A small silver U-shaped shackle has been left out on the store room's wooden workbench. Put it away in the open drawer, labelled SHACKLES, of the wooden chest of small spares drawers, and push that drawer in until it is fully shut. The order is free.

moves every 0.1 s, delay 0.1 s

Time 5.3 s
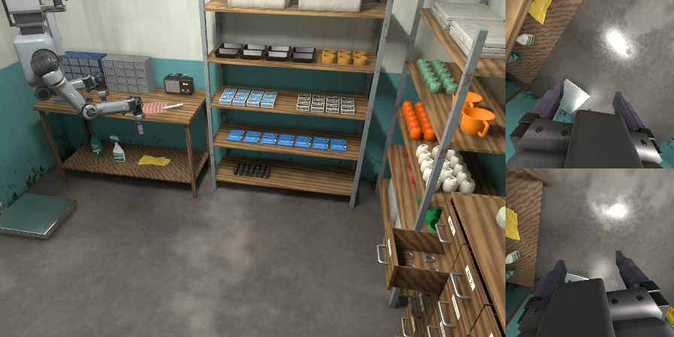C533 R302811840500600500533500406094e252739769 L230789890500600500533500406094e153741843

R499520500e500520500 L500519500e500520500
R500520500e500520500 L500520500e500520500
R500520500e500520500 L500520500e500520500
R500519500e500520500 L500520500e500520500
R501519500e500520500 L500519500e500520500
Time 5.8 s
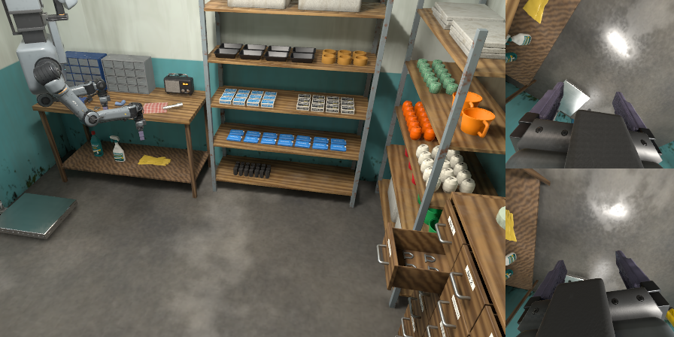C533 R302823840500600500533500406094e252750769 L230801890500600500533500406094e153752843

R500517500e499520500 L500517500e500520500
R500512500e498520500 L500512500e500519501
R500506500e498512500 L500506500e500512501
Le501503500
hold
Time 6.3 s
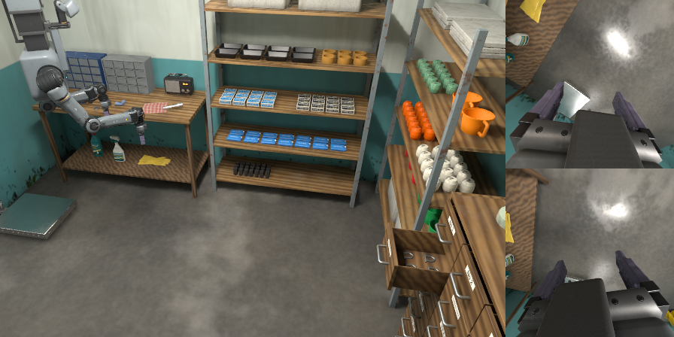C533 R302830840500600500533500406094e252761769 L230808890500600500533500406094e153762844

hold
hold
L495501508500498500476
L489502518500495500500
L482504528500492500500
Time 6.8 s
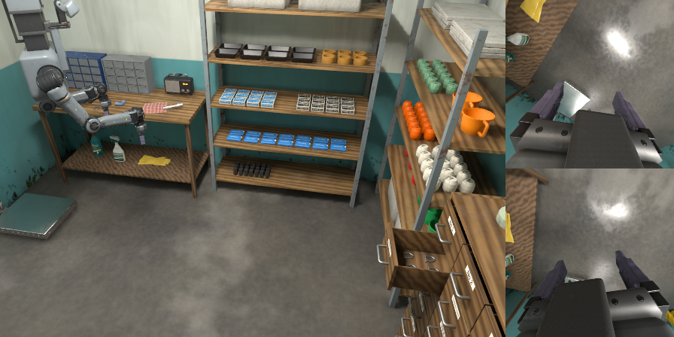C533 R302830840500600500533500406094e252760769 L229808891500600500535500406094e153761843

L476505537500489500500
L473505543500488500500
L472506545501488501500
L472506546501487501500
L471505546501487500500
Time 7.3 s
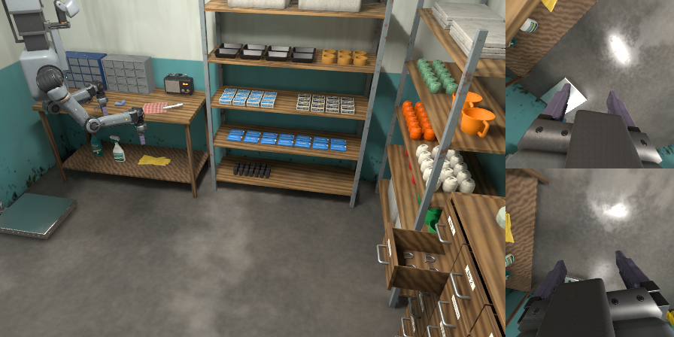C533 R302830840500600500533500406094e252760769 L217811912500600499552499415070e164764838

L472505546501487500500
L472506546501487501500
L471505546501488501500
L471505546501488500500
L472505546500487500500
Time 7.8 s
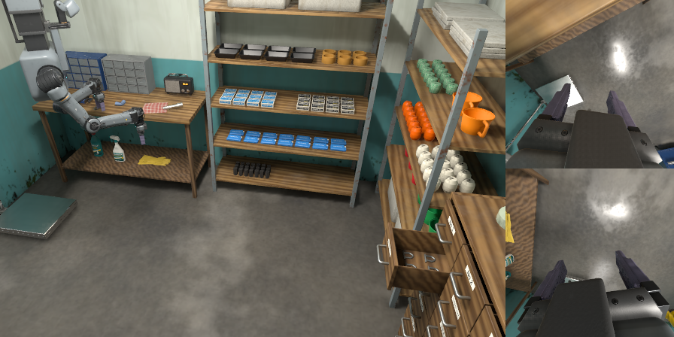C533 R302830840500600500533500406094e252760769 L201814937500600500572500430070e176768851

L472505546500487501500
L471505546501487501500
L471505545501487500500
L472505544501488500500
L472505545501488501500
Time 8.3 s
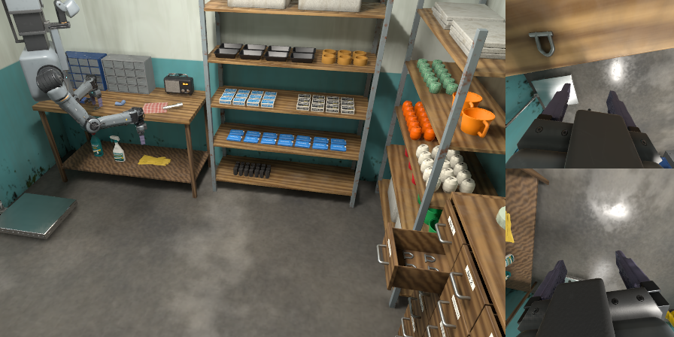C533 R302830840500600500533500406094e252760769 L185818962501600500587499450070e181768872

L473505544500488501500
L475504540500488500500
L480503531501491500500
L486502521501494501500
L494502510
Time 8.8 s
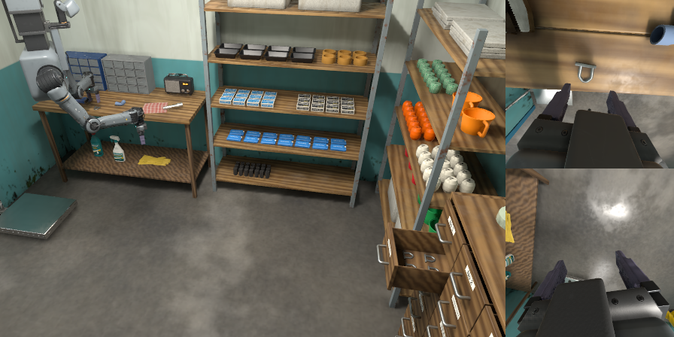C533 R302830840500600500533500406094e252760769 L171820984500600500595499470070e181761895

hold
L500500499500500500500
hold
L500501500
L500507500
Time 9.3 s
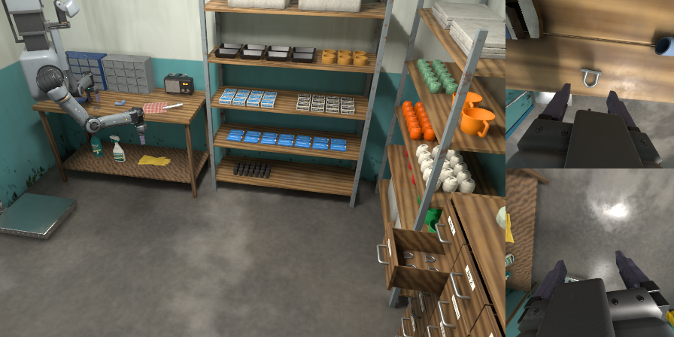C533 R302830840500600500533500406094e252760769 L170820987500600500596500472070e180760898

L501513499500501500500
L501520499
L501525499500501500500
L500524499
L500519500500501500500
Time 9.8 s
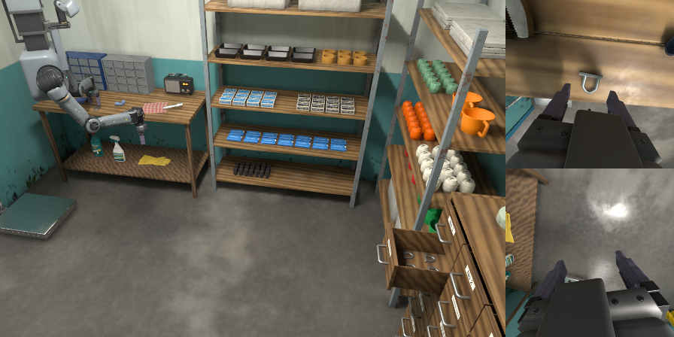C533 R302830840500600500533500406094e252760769 L170829987500600500596500471070e182760899

L500515500
L500513500501500500460
L500509500501500500460
L500504500500500500460
hold
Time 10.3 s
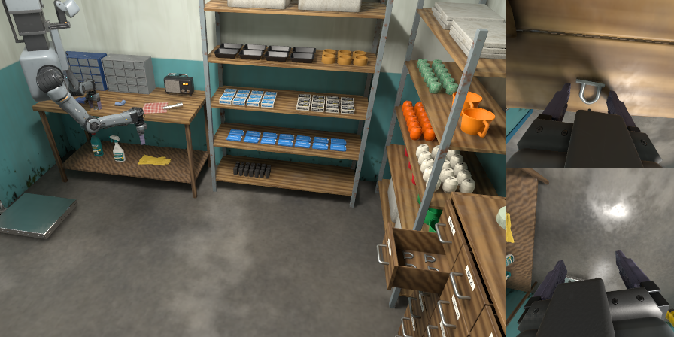C533 R302830840500600500533500406094e252760769 L170837986500600500595500470070e182759900

hold
L501500500500500500460
L500500500500500500460
hold
hold
hold
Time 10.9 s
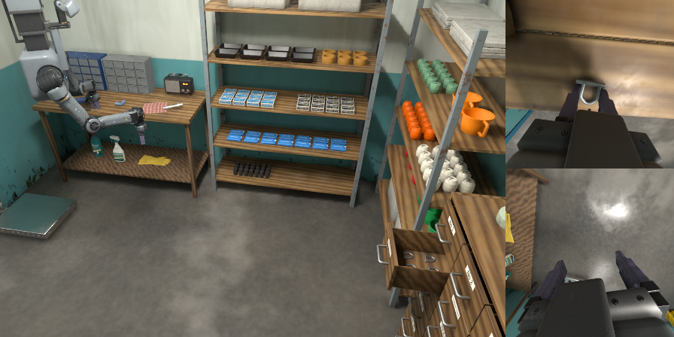C533 R302830840500600500533500406094e252760769 L170838987500600500595500470038e182758901

hold
L500491500501503500500
L501479500502507501500
L503467499503511502500
L507458499504514503500
L513457499505516503500
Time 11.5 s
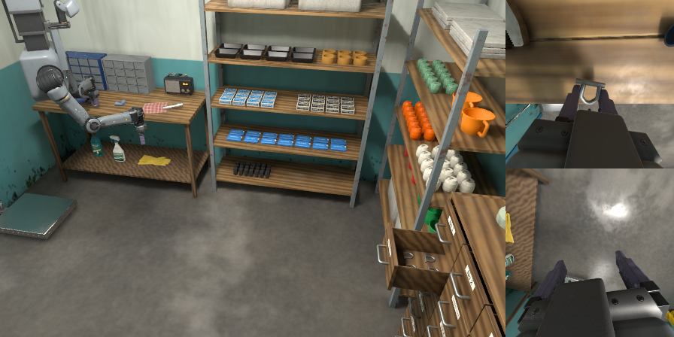C533 R302830840500600500533500406094e252760769 L171826986498600504591504458038e181761896

L517462498505517503500
L522466496504518503500
L526468495505518503500
L527469495505517503500
L528469495505517503500
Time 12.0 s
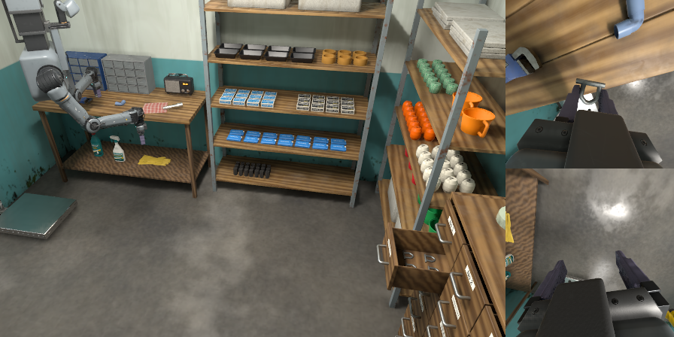C533 R302830840500600500533500406094e252760769 L183806984495599516572515432038e179764887

L528470495505517502500
L526472496504515502500
L520478497503512502500
L513485498503508502500
L507493499501504501500
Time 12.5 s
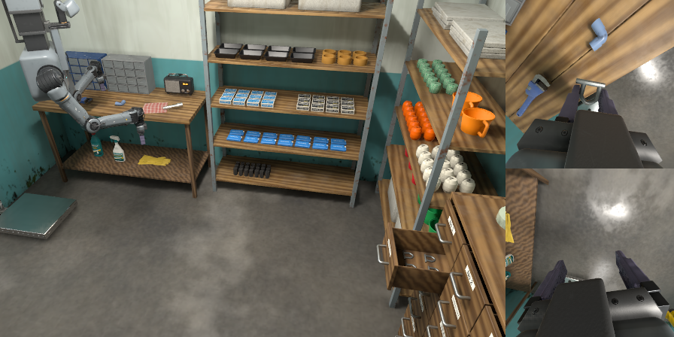C533 R302830840500600500533500406094e252760769 L196791982496597525550524416038e179765884

L502498500
hold
hold
hold
B503499498
B508497493
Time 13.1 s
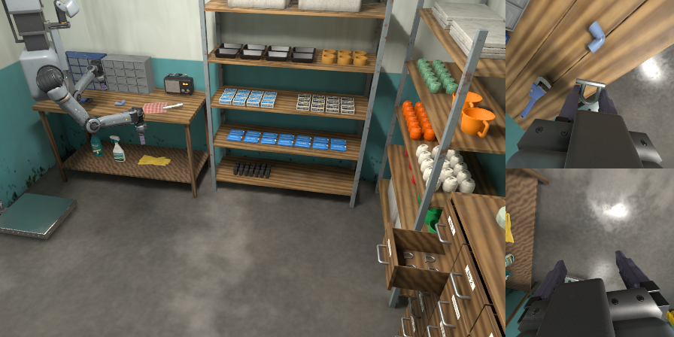C533 R302830840500600500533500406094e252760769 L197790982496597525548524415038e180765884

B514494488
B520491484
B526489480
B530486476
B534482472
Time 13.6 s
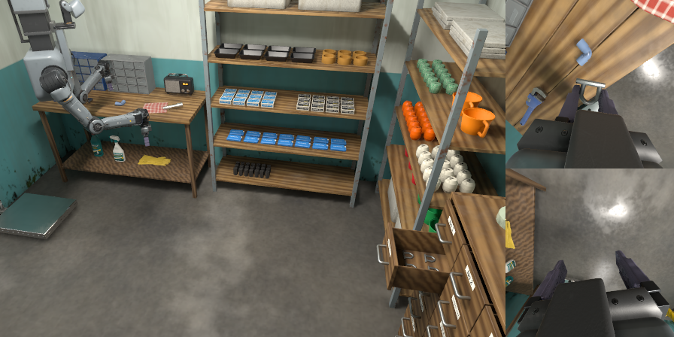C533 R311830835500600500530500404094e260760765 L212790981497597525544524414038e193765884

B539480468
B544479464
B548478461
B551477458
B555475455
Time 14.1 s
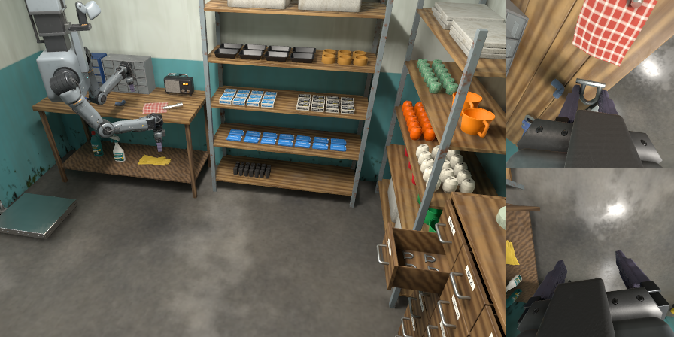C533 R342830814500600500516500401094e280760754 L264790973500597526532524408038e229765880

B558473453
L501500499 B560472451
B561472450
B563471449
B564470448
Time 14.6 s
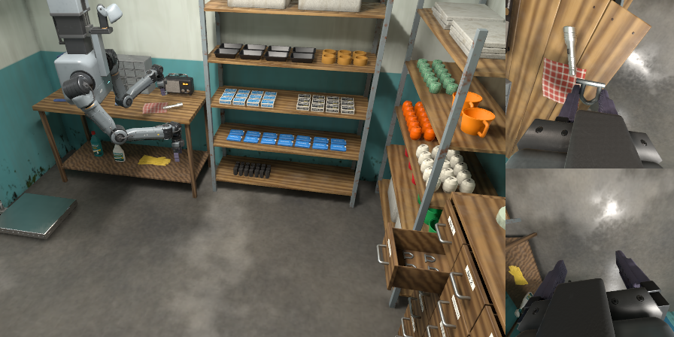C533 R378830782500600500497500400094e306760734 L331790952505597525514524404038e279765867

L501500499500500499500 B564470447
B564470447
B564470448
L499500500 B563471449
B561472450
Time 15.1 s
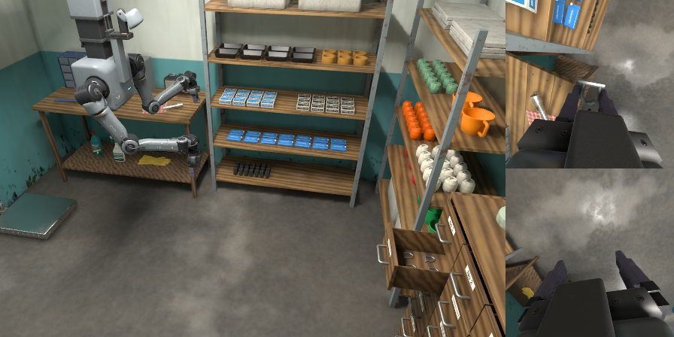C533 R410830738500600500477500403094e329760706 L398790915511597523495524403038e331765842

B559473452
B557474454
B554475456
B550477459
B546479462
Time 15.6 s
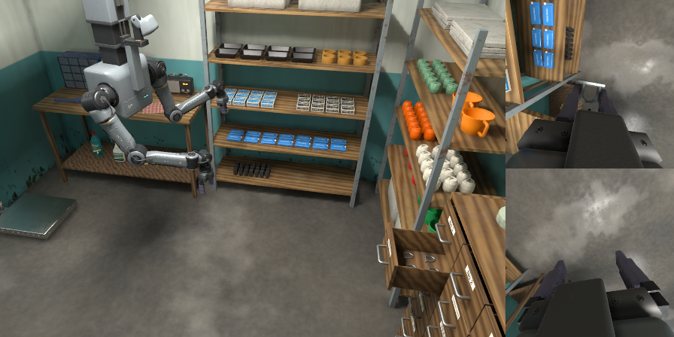C533 R431830694500600500460500409094e346760678 L452790870515597521477524406038e372765811

B542481466
B538483469
B534485473
B529488477
B523491482
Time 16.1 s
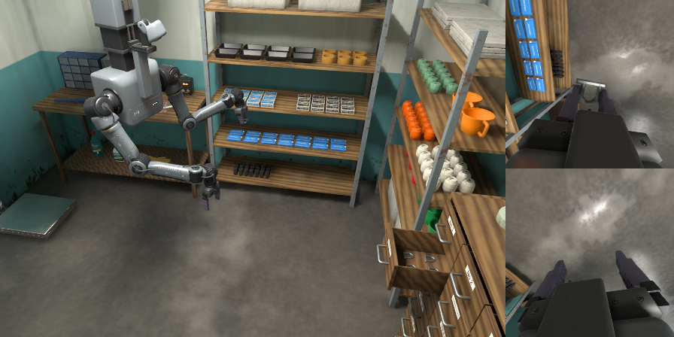C533 R441830661500600500448500414094e354760656 L484790833517597519465524409038e397765785

B517493486
B512495491
B506497495
B503500497
B504503496
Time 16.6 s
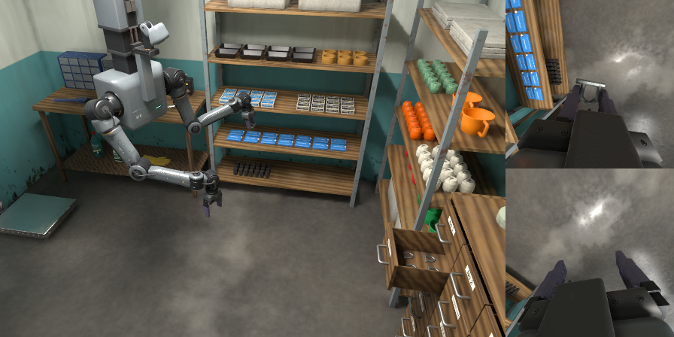C533 R443830649500600500444500417094e356760648 L495790818518597518461524411038e406765774

B509507492
B515510487
B521513483
B526516478
B531518474
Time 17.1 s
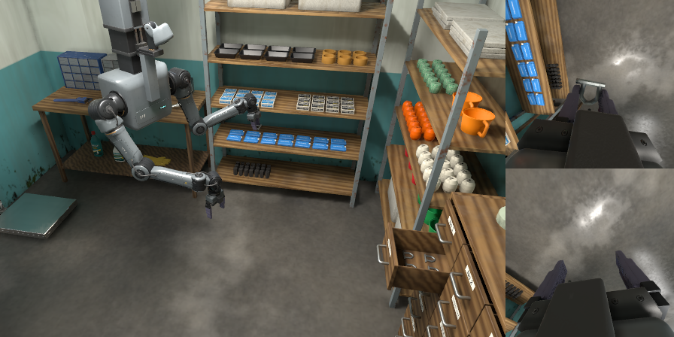C533 R448830646500600500441500419094e361760648 L506790813519597517457524413038e416765771

B535521471
B538524467
B542526463
B546528461
B550530458
